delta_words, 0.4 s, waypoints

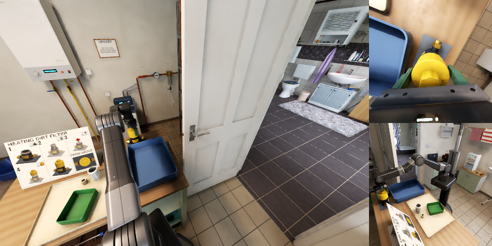R -425 651 789, 0 100 0, -76 0 65, 88. Base. Camera 779, 0 58 82, 100 0 0

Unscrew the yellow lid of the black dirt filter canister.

R down 1 cw 20 B500500500
